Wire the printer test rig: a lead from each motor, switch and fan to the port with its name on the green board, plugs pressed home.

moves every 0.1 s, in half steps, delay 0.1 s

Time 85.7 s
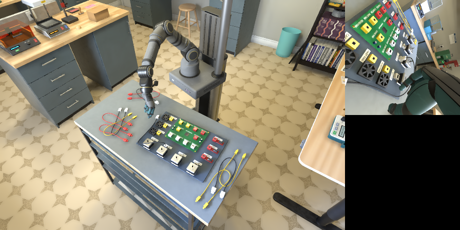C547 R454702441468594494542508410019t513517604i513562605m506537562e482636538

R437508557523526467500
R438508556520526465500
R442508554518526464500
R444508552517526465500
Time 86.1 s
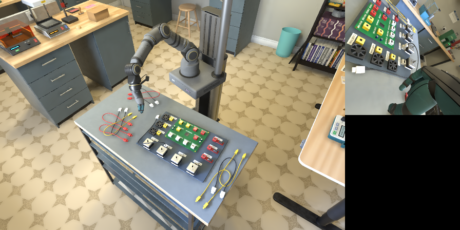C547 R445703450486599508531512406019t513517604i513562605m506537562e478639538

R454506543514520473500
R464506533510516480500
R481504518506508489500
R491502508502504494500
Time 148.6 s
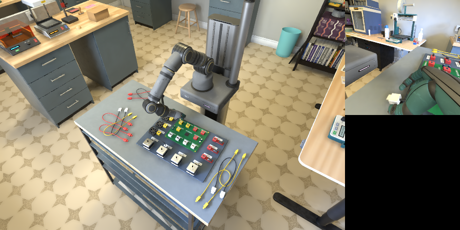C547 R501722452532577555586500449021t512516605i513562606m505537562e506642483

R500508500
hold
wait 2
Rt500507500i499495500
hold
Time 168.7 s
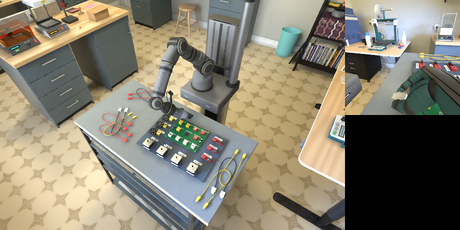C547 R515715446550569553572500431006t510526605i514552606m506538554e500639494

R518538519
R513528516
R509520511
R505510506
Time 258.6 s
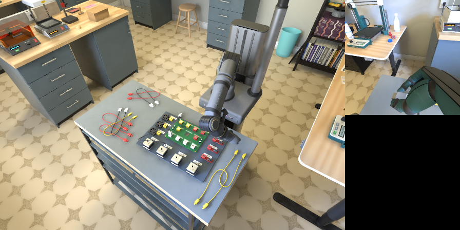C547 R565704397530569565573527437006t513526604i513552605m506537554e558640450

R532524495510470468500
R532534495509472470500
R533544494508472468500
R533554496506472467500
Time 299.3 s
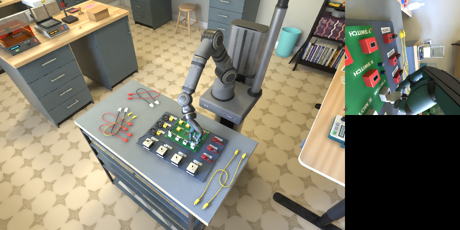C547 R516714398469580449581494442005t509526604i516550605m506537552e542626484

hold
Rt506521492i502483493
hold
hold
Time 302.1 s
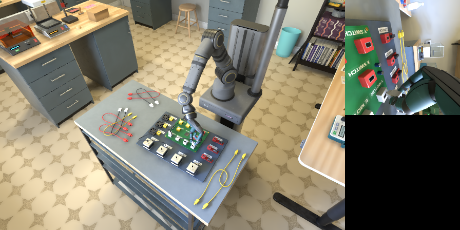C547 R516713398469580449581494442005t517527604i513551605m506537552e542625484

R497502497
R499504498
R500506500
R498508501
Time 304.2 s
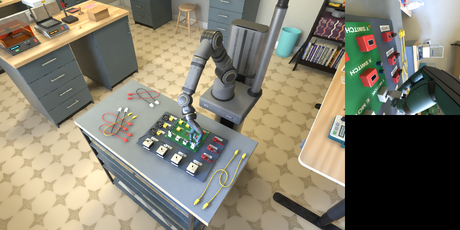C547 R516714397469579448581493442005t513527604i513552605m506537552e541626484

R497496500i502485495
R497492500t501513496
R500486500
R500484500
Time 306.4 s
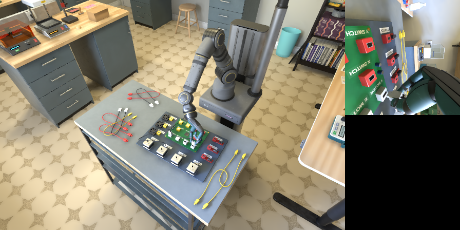C547 R516713398467578448582496442005t513526604i513552605m506537552e543625484

R498508501
hold
R500504500
hold
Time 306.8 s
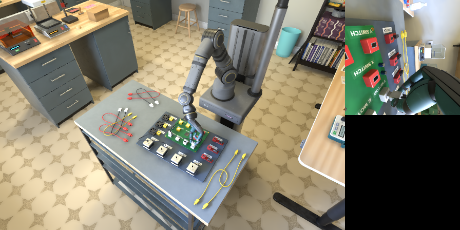C547 R516714398467578448582496442005t513527604i513552605m506537552e543625484

R499502498
hold
hold
R497502500500502500500t502518493i504480492e488504510
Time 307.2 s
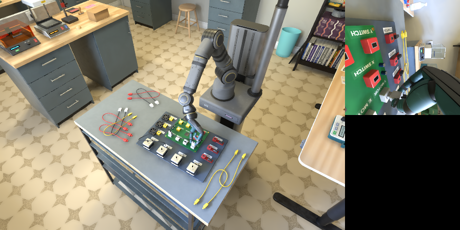C547 R516715398467578448582496442005t512527604i513552605m506537552e542625484

R497504500499504498500t502520493i504479491e481506515
R497504500497504497500t502521492i503478490e478508518
R498504501497504497500e481508515
R497504500t504520493e486506511
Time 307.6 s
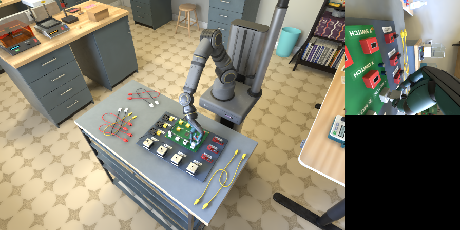C547 R516715398466578448581495441004t511527604i515552605m506537552e540626486

Rt506520493
hold
hold
R497508503497508493500e464516529
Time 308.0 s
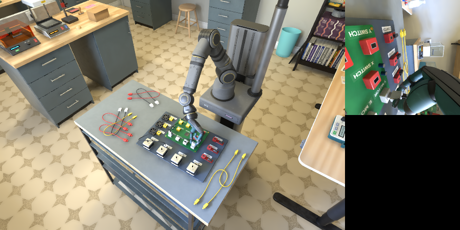C547 R516715398466578447580494440004t511527604i516551605m506537552e539626488

R497510503493518488500e432536563
R494510502489524483500e407560591
R494508499487526484500t508520492e405578595
R493506498489520486500e422576576
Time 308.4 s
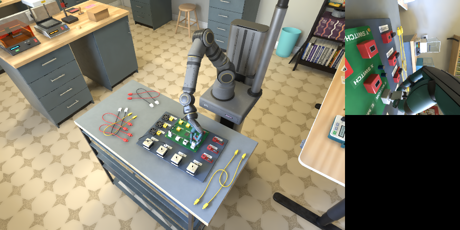C547 R516716399467578448574488434004t509528604i516551605m506537552e530631496

R494506499492514491500
Rt510520493
hold
hold
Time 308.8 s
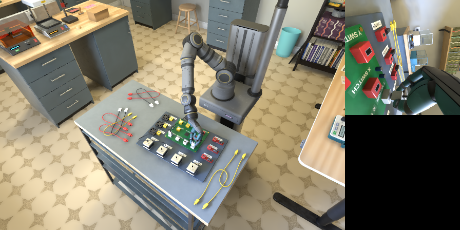C547 R516716399467578446567479429004t509528604i516551605m506537552e520641506

Rt511520492
R496506498502504496500
R495506497505508493500
R493506495508510491500
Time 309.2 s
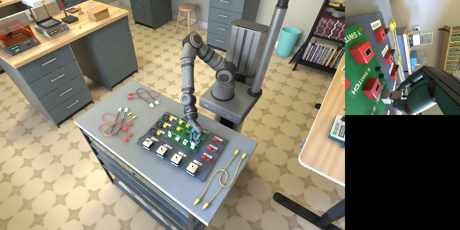C547 R516716399467578447566479428004t510528604i516551605m506537552e520641506

R495506494509512492500t512520492
R496508495508522494500
R499508496505528496500
R497508500502512496500t513521492i501479491
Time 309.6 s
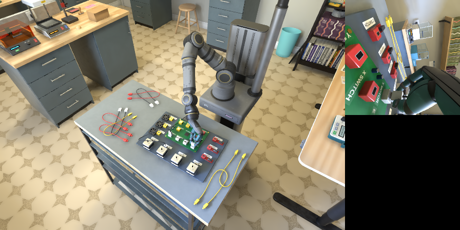C547 R516716398465582455556480420004t510527604i516551605m506537552e518644508

R494506499500486500500
R493506501500466500500
R492504499500464500500i503481492
R494504499502488499500
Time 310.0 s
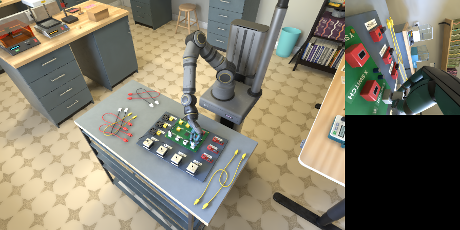C547 R516716398470582451564479426005t511526604i513550605m506537552e524636502

R496506498502514499500
R499506498500522500500
hold
hold
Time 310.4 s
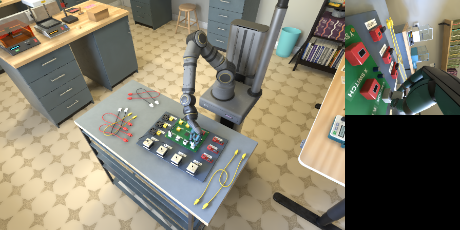C547 R515716398468582452562479424006t513526605i514551605m506537552e525635500

hold
R497506500
Rt511527488i504478490
Rt511534482i506471484
R497506500502502499500t511536481i507470484
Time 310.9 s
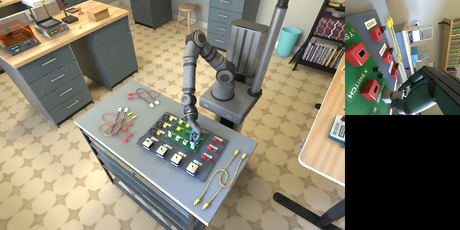C547 R515716398468581452562479424006t513526605i513550605m506537552e524636502

hold
hold
R497508497504502502500e494506499
R497508497505500503500t512536480e496502495
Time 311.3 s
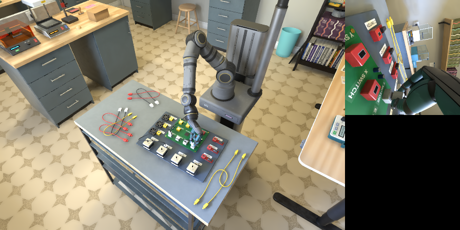C547 R515716398468582452562479424005t512526605i513550605m506537552e525636501

R499510496509500505500e501498489
R499512496509500505500e504496486
Re498502491
R499514498
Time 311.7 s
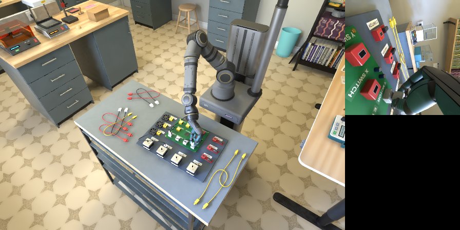C547 R516717398466582455563485424005t512526604i513550605m506537552e526634500

R499500498500500500500
hold
hold
hold
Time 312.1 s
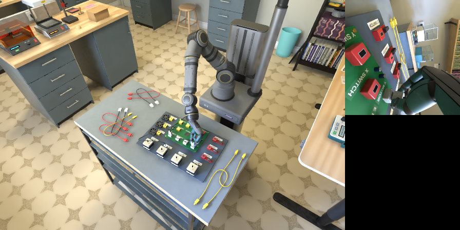C547 R516716398465582455563485424005t513526605i513550605m506537552e526634500

hold
R499502498502502499500
Rt511534482i507472485
R499504496504502502500t511532484i506474487
R501506494505502503500t511530485i505475488
R501506494508502504500t511529486i505477489
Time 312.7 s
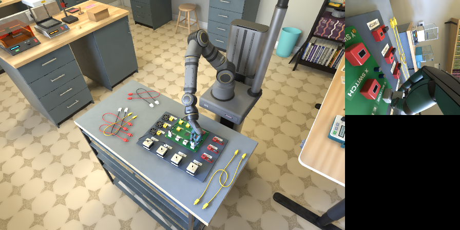C547 R516716398465583456563486424005t513526605i513550605m506537552e527633499

R502506493508502504500t510528487i504478490
R502506493507514502500
R502508493506526501500t510527488i504480491
R502508496503516500500i503480491
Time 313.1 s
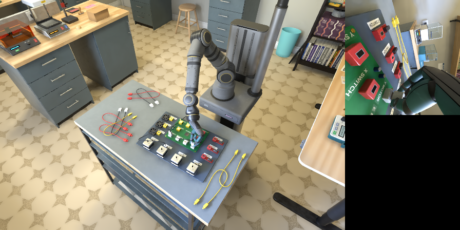C547 R516716398462583460562491422006t514525605i514550605m506537552e530631496

R499506498502492499500
R497504500500470500500i503482493
R496504498500462500500
R499508498502482499500i502481492
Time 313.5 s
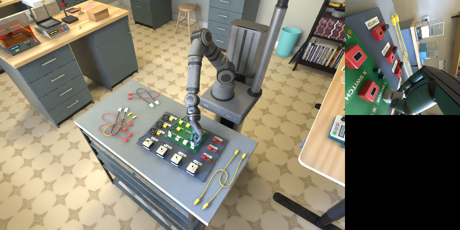C547 R516716398463584459565492424006t514525604i516550605m506537552e532630493

R500508497502508499500t509525489i500476488
R503508497502520499500
hold
Ri503478490
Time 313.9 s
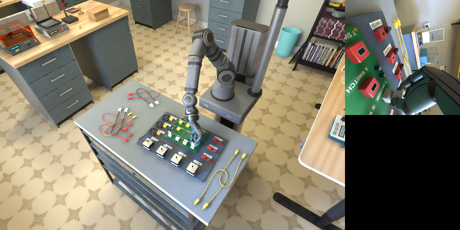C547 R516717398463584460565492424005t514526604i515551605m506537552e532630494

Ri503480491
hold
Rt511529487i504478490
Rt511535482i505470484
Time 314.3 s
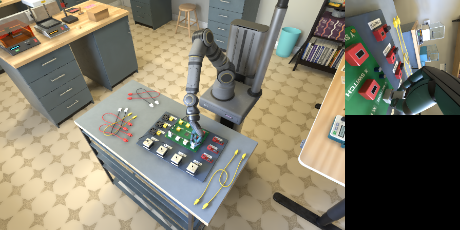C547 R516717398462584461564492423006t514526604i516550605m506537552e532630494

Rt510536481i505469483
Ri506470483
Ri507471484
R497506497
R497508497
Re479514509
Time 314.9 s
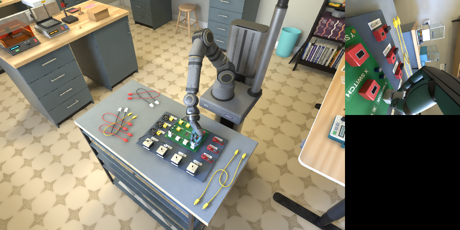C547 R516717398462584461564492423005t513525604i513550605m506537552e532630494

R497510497
hold
R497512497
R497514497
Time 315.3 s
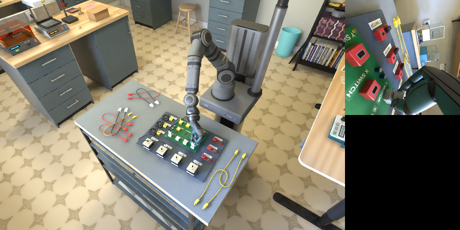C547 R516717398462584460564492423005t513526604i513550605m506537552e530631495

Re476520509
R497514497
R497516497
R497516497
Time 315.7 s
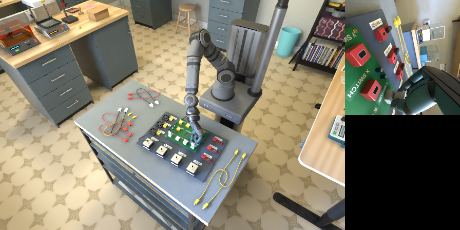C547 R516717398462584460564492423005t513526604i513550605m506537552e528632496

R497516497
R497514497
R497516497
hold
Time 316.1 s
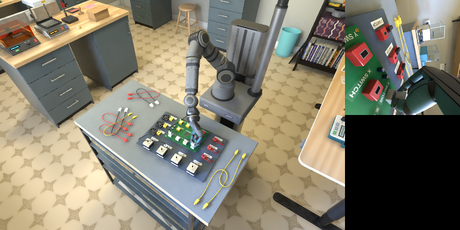C547 R516718398462584460564492423005t513526604i513550605m506537552e527633496

R497516497
Rt505535482i507469482
hold
R497500497500500500500
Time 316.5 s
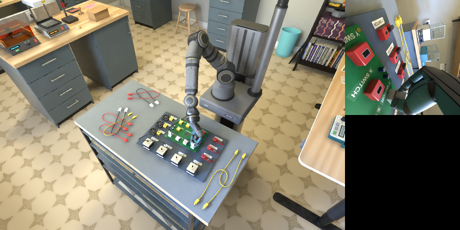C547 R516719398462584460564492423005t512526604i513550605m506537552e527634497

R497500497
hold
hold
hold
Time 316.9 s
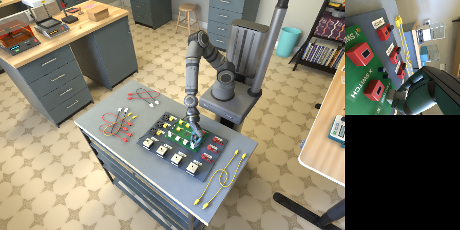C547 R516719398462584460564492423005t511526604i513550605m506537552e527634497

hold
R499500498
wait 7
Rt506534484i506470483
Rt503517494i503485494
Rt500499500i499500500
R500500500i499501500
Rt500499500i499501500
Rt500499500i500502500
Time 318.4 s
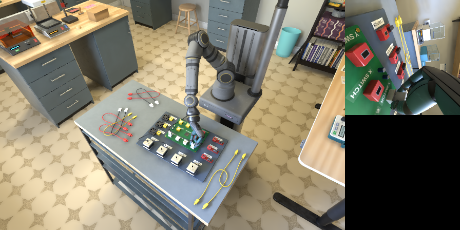C547 R516719398462584460564492423009t511523604i513552605m506537552e527633497

Rt500498500i500503500
Rt501492500i500510500m500500502
Rt502492500m500499506
Rt502495500i500506500m499501506
Rt501499500m499500505
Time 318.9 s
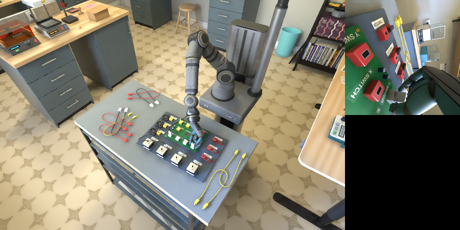C547 R516719398462584460564492423020t512516605i513561605m506537556e527634497

Rm500500505
Rm500499504
Rm500500502
R499496498m500500501
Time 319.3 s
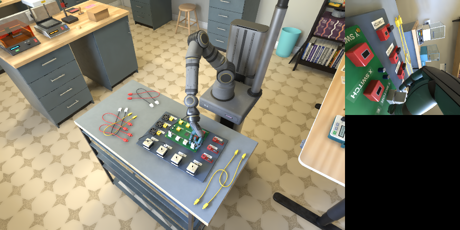C547 R516719398462584460564492423020t513516605i513561605m505537562e527634497

R504484505502502499500
R510466512
R520442525
R528422534498498501500
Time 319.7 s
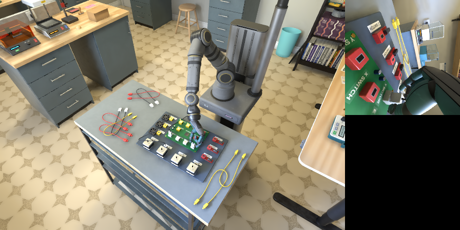C547 R517715399462584461563492423020t513517605i513561605m505537562e530631497

R522416544500496500500
R509426549506490501500e614458516
R494440556510486500500e570480529
R478460575517478502500e529496539
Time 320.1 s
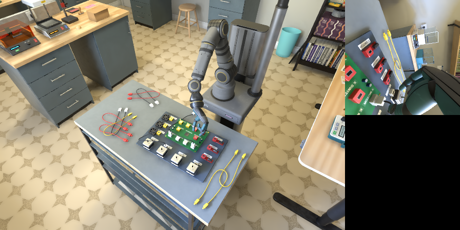C547 R521701407463584461565494425020t513517605i513561605m505537562e550621500

R464478591523472500500e513500528
R456500598529468497500e511498494
R455516593533470494500e505496465
R457520584538474493500e487500464
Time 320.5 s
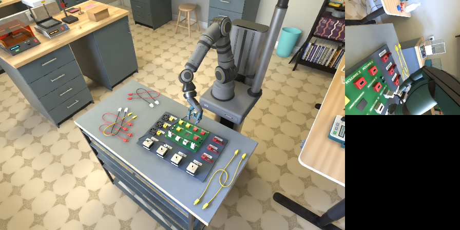C547 R515698422469589467577503436020t513517605i513561605m505537562e555621505

R462518577541478490500
R464518570544480490500
R468520565542484489500
R473518550535488492500
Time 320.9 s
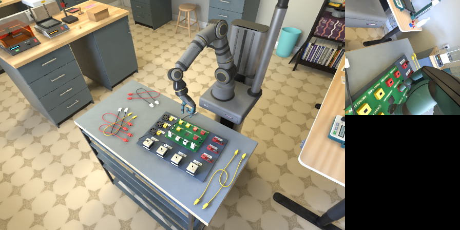C547 R509702436478596485585512449020t513517605i513561605m505537562e550621502

R481512536526492494500
R490506519
R495502507507498499500
hold
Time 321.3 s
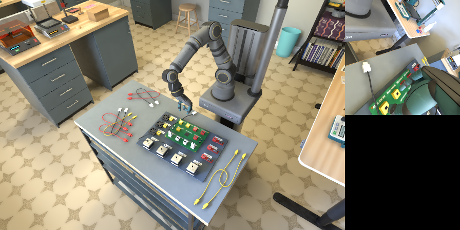C547 R506704443482598498588516455020t513517605i513561605m505537562e543624502

hold
R500500500
R500500500502500499500
R500500500505502496500
R500500500512506493500
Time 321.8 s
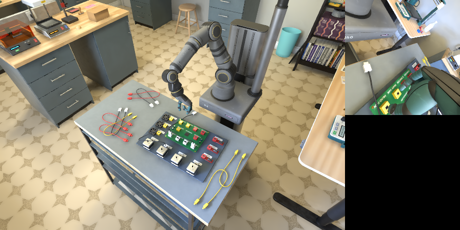C547 R506704443481598500588516456020t513517605i513561605m505537562e542624502

R498502501521510485500
R498502501529514482500
R500504500532516476500
R501504502534516475500
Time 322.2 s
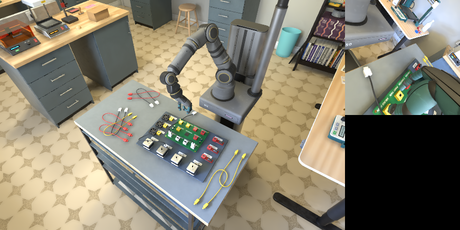C547 R506704443491599513586515452020t513517605i513561605m505537562e535628500

R501504502534516475500
R500504503534516475500
R500504503533518474500
R501506504531518472500
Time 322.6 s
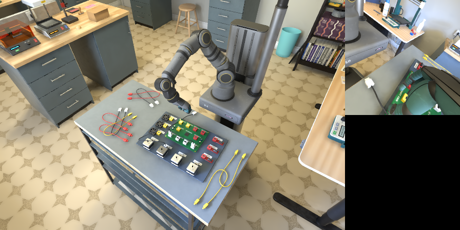C547 R507705444506595531584512447020t513517605i513561605m505537562e529632497

R501506504531518472500
R502506506529518472500
R502506506527520470500
R505508509524522470500
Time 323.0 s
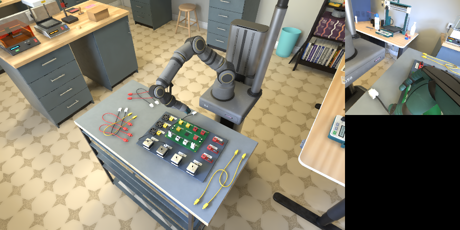C547 R508705446526584547579509440020t513517605i513561605m505537562e522639493

R504510512522524470500
R507518515517526471500
R510534518513526474500
R514550520506522479500
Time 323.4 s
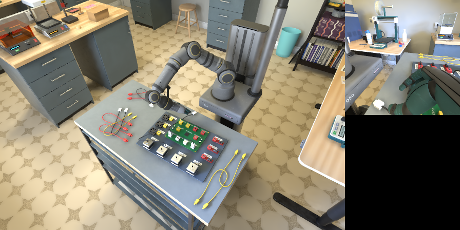C547 R509707448547571552571504430020t513517605i513561605m505537562e517644492

R514550517503516487500
R511542514
R506524508
hold
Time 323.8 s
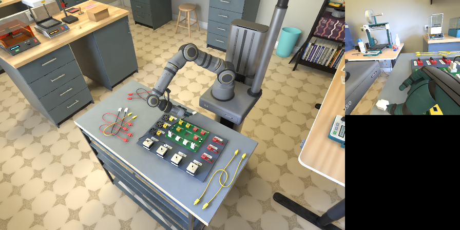C547 R512716451560564549563500422020t513517605i513561605m505537562e514648495

R500502500
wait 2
R505502503
R513506510497502503500
R525514518495502504500
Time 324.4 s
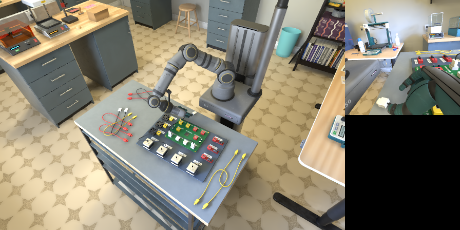C547 R513717451560564549563500422020t513517605i513561605m505537562e514648495

R531518526495504507500
R530522524495502507500
R525524521497502505500
R516524513
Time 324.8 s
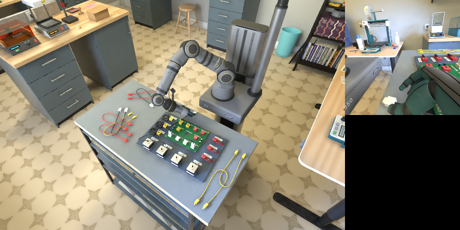C547 R518720456558568545562500421020t513517605i513561605m505537562e517644499

R511524507
R504518502
R501514502
hold
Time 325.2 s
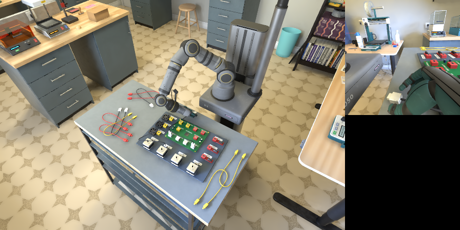C547 R520724457558568545562500421020t513517605i513561605m505537562e516645499

hold
R500502500
Ri500501500
Rt498500500i499501500
Rt498503500i499498500
Rt499505500i500496500
Ri500495500
Rt499505500i500495500
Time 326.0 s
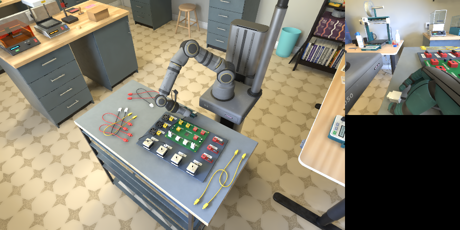C547 R520724457558568545562500421016t514520605i513560605m505537562e516645499

Rt499505500i500495500
Rt499505500i500494500
Rt499505500i500494500
Rt499505500i500493500
